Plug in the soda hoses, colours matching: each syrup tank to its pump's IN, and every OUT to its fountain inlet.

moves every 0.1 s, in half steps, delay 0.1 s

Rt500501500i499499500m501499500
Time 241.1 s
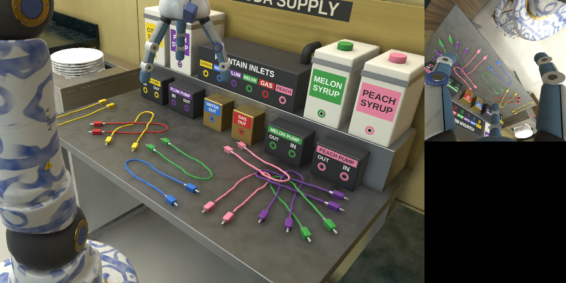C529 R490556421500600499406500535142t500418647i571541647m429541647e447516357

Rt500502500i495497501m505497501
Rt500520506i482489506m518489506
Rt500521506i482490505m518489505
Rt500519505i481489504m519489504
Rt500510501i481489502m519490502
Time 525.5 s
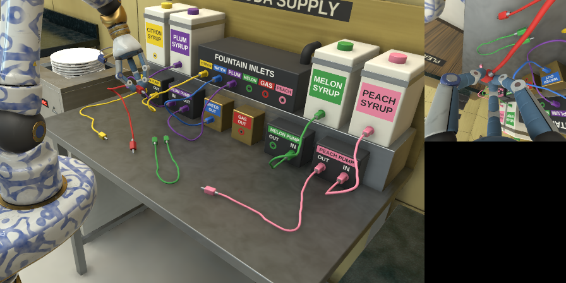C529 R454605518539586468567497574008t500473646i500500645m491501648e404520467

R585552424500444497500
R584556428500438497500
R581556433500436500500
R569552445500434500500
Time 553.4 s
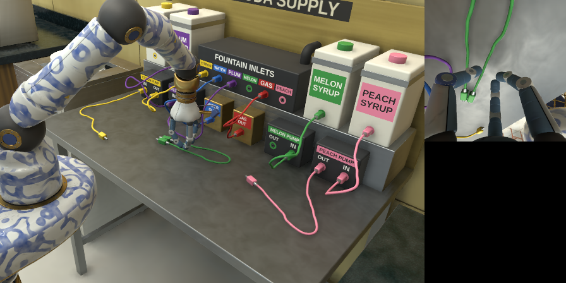C529 R485649512497600497443496418021t500464647i508505647m491505647e456542452

R514548505500490497500
R507538500
R503524500
R500518497t500498500
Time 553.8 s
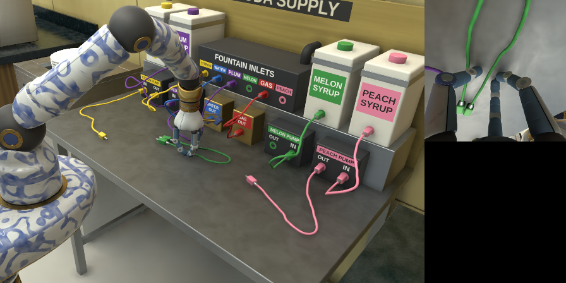C529 R487657513499600498448498415020t500465646i508505647m492504647e460546455

Rm499501500
Ri502501501m499502501
Rt500498501m498503501
Rt500501501i498499501m501500501
R500514497t500503501i497498501m503499501
R500512497
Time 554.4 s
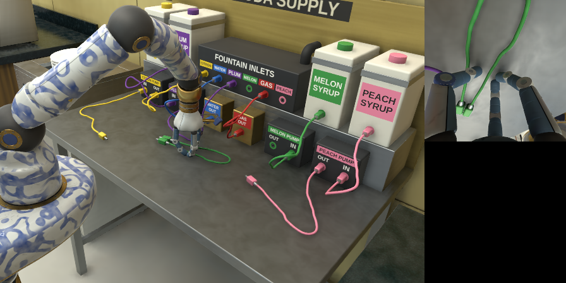C529 R487657513500600498448498415019t500465646i507504646m492504646e460546455

Rt500504500i497498500m504498500
Rt500505500
R500512500t500505500
Rt500504500
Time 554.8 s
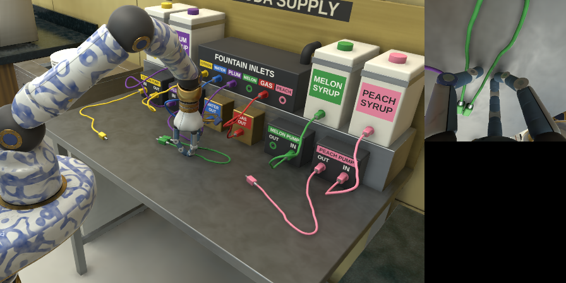C529 R487657513499600498448498415014t500468646i506502647m493502647e460546455

Rt500505500
Rt500505500
Rt500505500
Rt500505500
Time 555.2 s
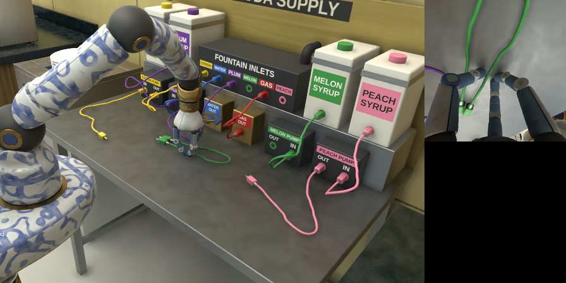C529 R487657513499600498447497415011t500473646i506503647m494503647e460546455

Rt500505500
Rt500505500m501500500
Rt500505500i495498500
Rt500505500
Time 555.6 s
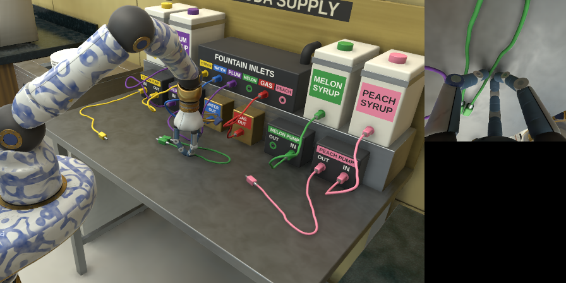C529 R487657513499600497447497415007t500479646i506503647m494502647e460546455

Rt500505501i494498500
Rt500505500
R499514502t500505500m503501499
Rt500506500
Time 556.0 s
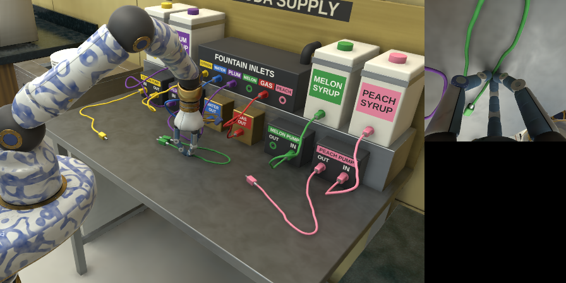C529 R487656513499600497447497415003t500484647i504502648m492502648e460546455

R497512500t500506500
R500506493500502503500t500507499e508508486
R504498481500506503500e510508473
R511494458499510502500t500507497i492495495m509497496e503498462
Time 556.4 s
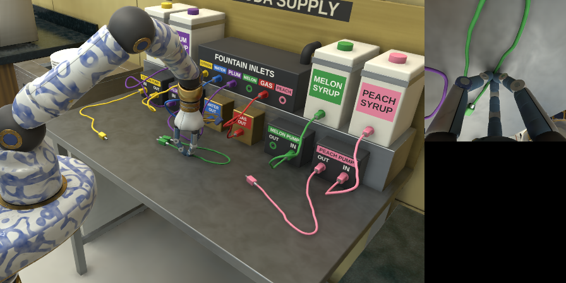C529 R488656512499600497447497415002t500487648i503502648m491504648e460547454

R516492442500514500500t500511494i486491491m515493492
R519494432500518500500t500514492i482489487m519490488
R519498424500522500500t500513493m517491489
R513500422499524502500
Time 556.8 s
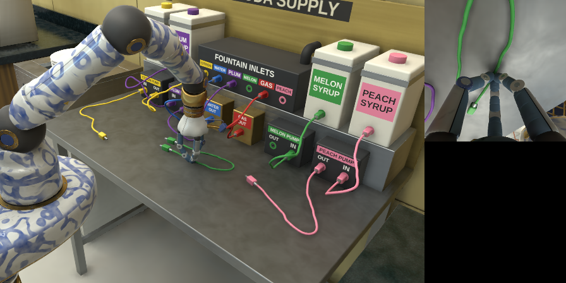C529 R491655500498600498437497422000t500489647i503502648m493503647e460545445

R505502424499526502500
R492502424500526500500
R480502427500526500500
R463500432500524500500
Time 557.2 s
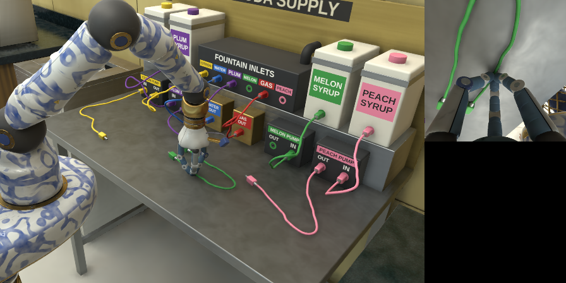C529 R491655483498600498424497435000t500489647i503502648m493502647e455540436

R456500439499520502500
R455502451497516500500
R458502466499512502500
R468502483499508502500
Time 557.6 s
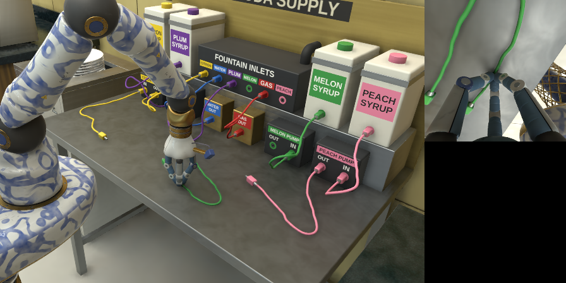C529 R482656471497600498415497447000t500489647i503502648m493502647e447534431

R479502494500504500500
hold
hold
R500500500499500502500
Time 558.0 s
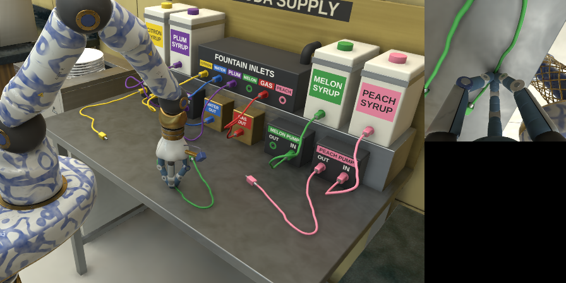C529 R478656470497600498414497450000t500489647i503502648m493502647e444531431

hold
hold
Rt500496499i501500499m499502499
Ri503502500m498503500
hold
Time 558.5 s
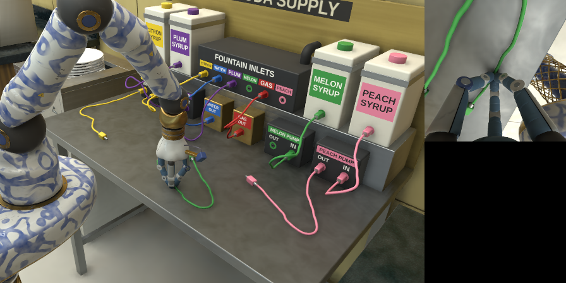C529 R478656470497600498414496450000t500489647i503502648m493502647e444532431

Rt500496499i503502500
Rt500496499i503502500m501500499
Rt500496499i503502500
Rt500495500i503502500
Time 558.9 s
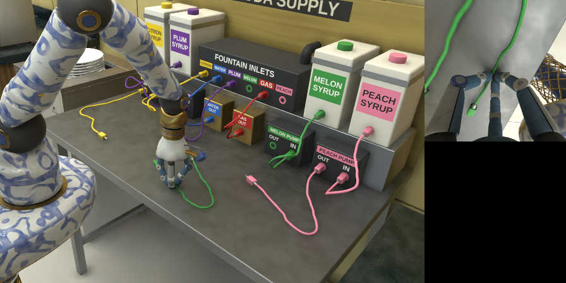C529 R478656470497600498414496450007t500484645i507504648m491505647e444532431

Rt500494500
Rt500493501i501500499
Rt500493501i499499499
Rt500492501i499499499
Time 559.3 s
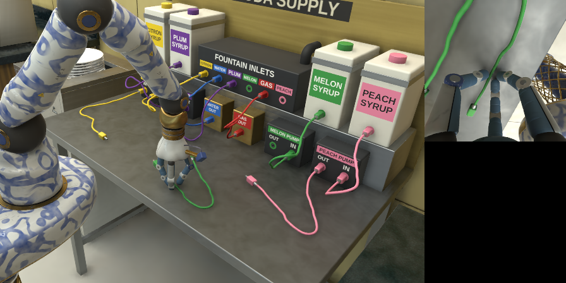C529 R478656470497600498414496450013t500477645i509506648m492505646e444532431

Rt500492500
R498500499t500493500
R489498494t500494500
R480494490
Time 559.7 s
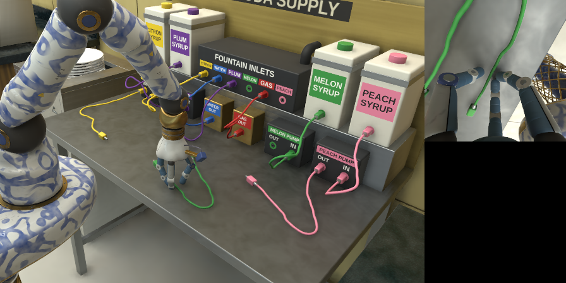C529 R478656470497600498414496450018t500468646i509505647m492505646e444532431

R481486488
R486478492
R492464497
R496456499
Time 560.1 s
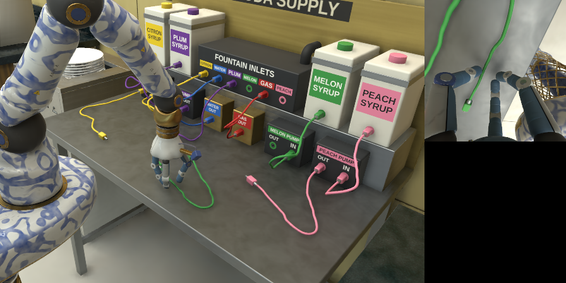C529 R474653468497600498414497450021t500464646i509505647m492505646e439529431

R500470500
R500490500
hold
hold
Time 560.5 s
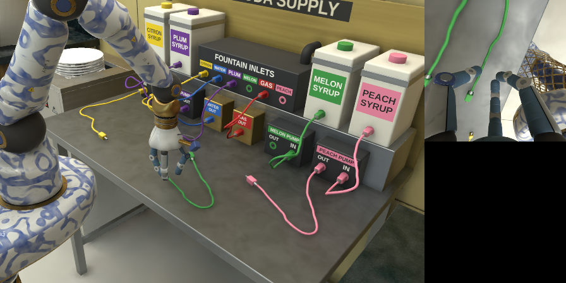C529 R474647468497600498414496450021t500464646i509505647m492505646e434526430

R505490514
R512480531504502501500
R517478550518508506500e524516471
R523482562533514512500e547538435
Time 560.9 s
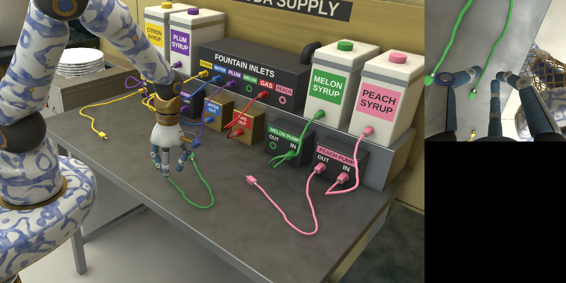C529 R475645471497600499413497450021t500464646i509505647m492505646e435526431

R528488566547520518500e563566403
R527492570553522523500e573592387
R529494577550522523500e574602408
R532498584542518521500
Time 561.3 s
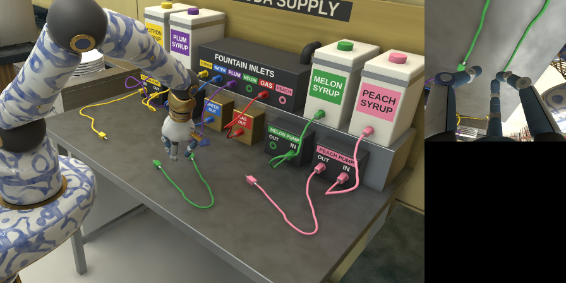C529 R480642486487595529408499461021t500464646i509505647m492505646e447538413

R529506584526510512500
R525512574
R516514552
R507514528
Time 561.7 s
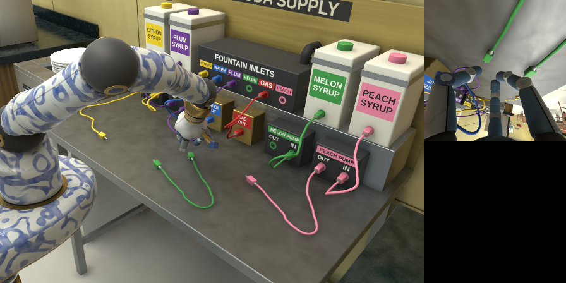C529 R486643504481586548405496468021t500464646i509505647m492505646e460552412

R503510510
hold
hold
hold
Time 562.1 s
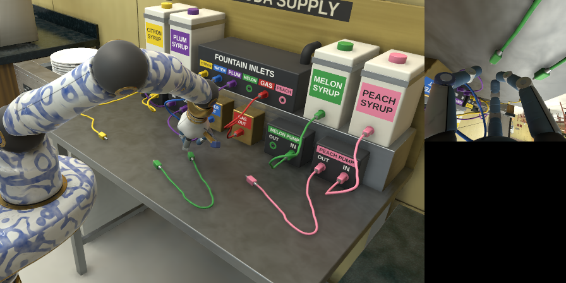C529 R487645508481586548405497468021t500464646i509505647m492505646e462554415

R502512494500502500500
R503528490
R503542490498502499500
R502548491
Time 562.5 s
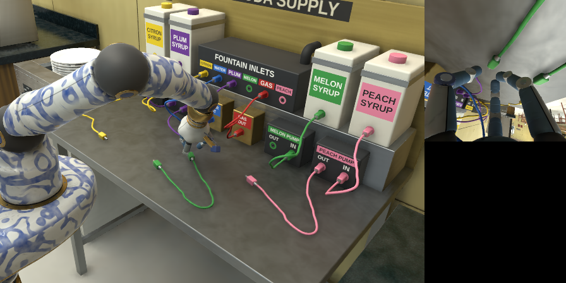C529 R487649506482586548405497469021t500464646i509505647m492505646e463555414

R501538496
R501524498
hold
R500502500
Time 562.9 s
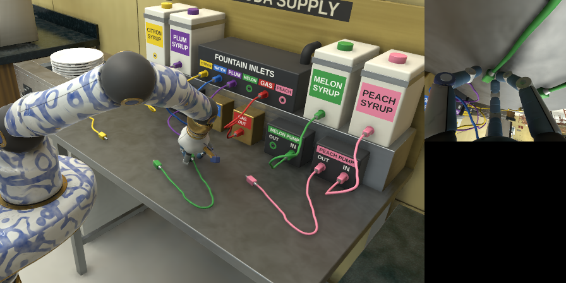C529 R487656505482586548405497470020t500464646i508505646m492505646e465559415

Ri502501500
hold
Rt500502500i498499500m502499500
Rt500504500i497498500m504498500
hold
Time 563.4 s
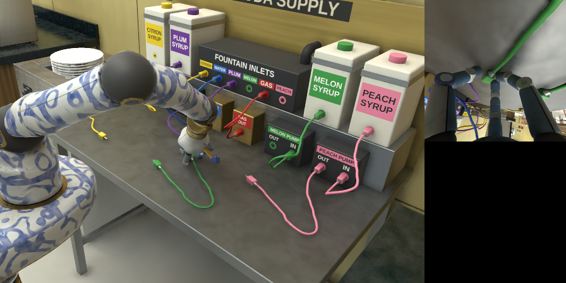C529 R487656505482586548405497470019t500465646i508505646m492504646e465559415

R498500499t500504500i496498500m504498500
Rt500504501
Rt500504501
R500496500500502500500t500505500
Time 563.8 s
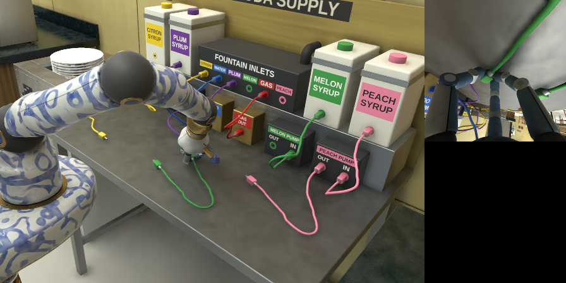C529 R487656505482586548405497470014t500470647i506503647m493503648e465559415

R506476492500508500500t500505498i492496496m509496495
R517458480500518500500t500515494i480489486m521489485
R534460458502534501500t500520491i473485478m528485478
R552474441502550501500
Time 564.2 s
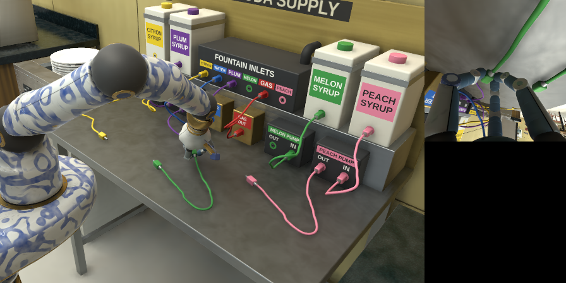C529 R490650502487586549402497479010t500473646i505502647m494502647e462555413

R563486437502558501500t500520492m527486479
R565494441500558500500t500521491i472485477m528485477
R571498449500558500500t500524489i470484473m531484473
R576498459500560500500t500526487i467482469m533482469
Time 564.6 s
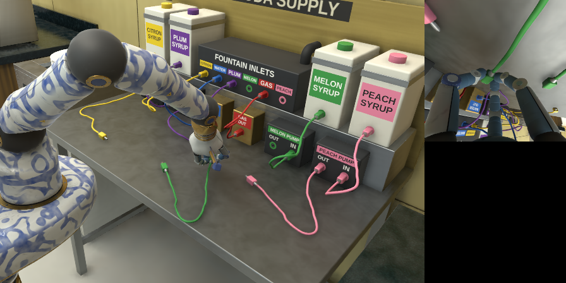C529 R504648489508586551402497521009t500474646i505502647m495502647e454548408

R584498475500558500500t500527486i466482467m534482467
R589498495500554500500
R588500519500542500500
R580504543500528497500
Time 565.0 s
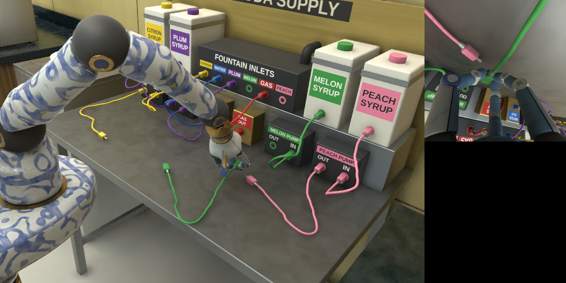C529 R523648485527586544419496558008t500474646i505502647m495502647e454544416

R567506553500516497500
R553506555498508499500
R541506548
R532506544
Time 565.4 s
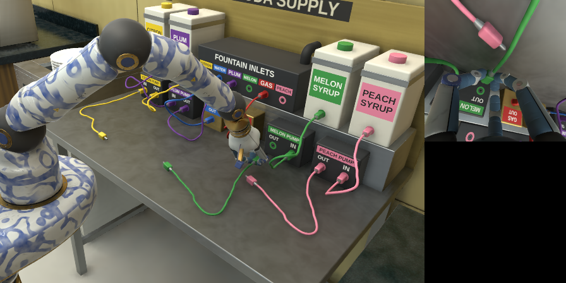C529 R537649495532586541426496567008t500474646i505502647m495502647e462548430

R527506538
R524504531t500521490i471484475m529484475
R513502520t500518492i474486479m526486479
hold
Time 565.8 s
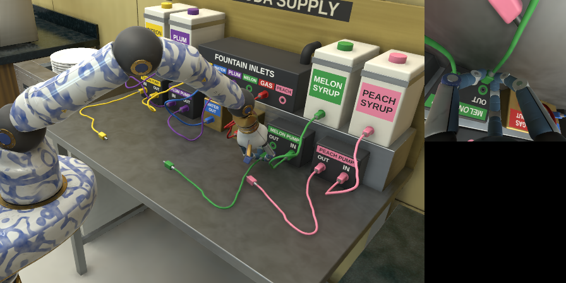C529 R543650502532586540425496567008t500474646i505502647m495502647e466553437

R500500500501502498500t500519492
hold
hold
hold
R499488514492496507500
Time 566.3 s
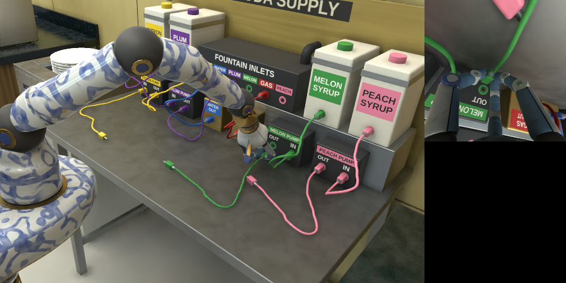C529 R543650503533585540426497567009t500474646i505502647m495502647e466553437

R500480527486494512500
R504484528t500521491i472485477m528485477
R510494520t500519492i474486479m526486479
R512498514
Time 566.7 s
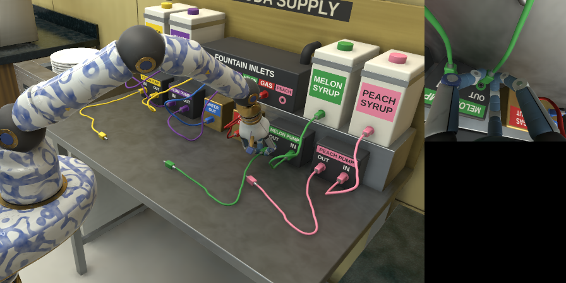C529 R543648507527589536424497565009t500474646i505502647m495502647e467554443

R512500514
R510498513500500500500
R509500512
R510500513
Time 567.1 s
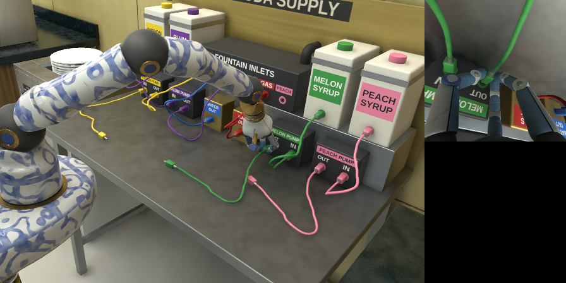C529 R545648510527589536424497565009t500474646i505502647m495502647e468556445

R511500516
R513498520t500521491i472485477m528485477
R515502524t500523489i469484473m530484473
R514500525t500526487i467482469m532482470
